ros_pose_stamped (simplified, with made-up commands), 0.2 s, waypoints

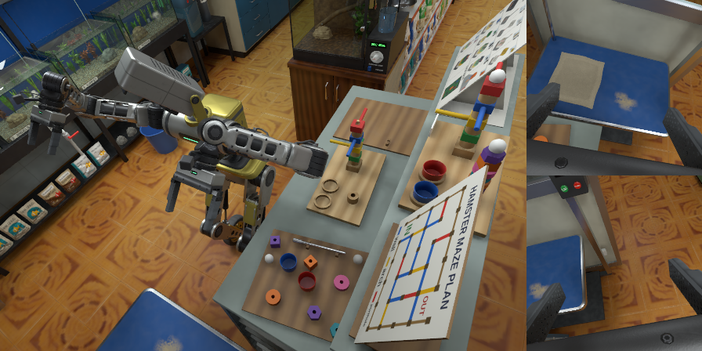R 436 -320 407, 76 -1 -64, 0 -100 0, 110. L 436 319 406, 77 0 -64, 0 -100 0, 110. Base. Camera 657 770 1010, -50 -43 -75, -50 85 -16
right_pose: {position: {x: 0.4359, y: -0.3197, z: 0.4071}, orientation: {x: 0.907, y: -0.002, z: 0.422, w: 0.002}}
right_gripper: {position: 0.1100}
left_pose: {position: {x: 0.4361, y: 0.3194, z: 0.4063}, orientation: {x: 0.906, y: 0.000, z: 0.422, w: 0.002}}
left_gripper: {position: 0.1100}
base: {forward: 0.0000, left: 0.0000, turn_left: 0.000}

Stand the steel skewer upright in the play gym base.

right_pose: {position: {x: 0.4334, y: -0.3199, z: 0.4082}, orientation: {x: 0.906, y: -0.002, z: 0.423, w: 0.002}}
left_pose: {position: {x: 0.4337, y: 0.3192, z: 0.4075}, orientation: {x: 0.906, y: 0.000, z: 0.424, w: 0.002}}
base: {forward: 0.0121, left: 0.0000, turn_left: 0.001}
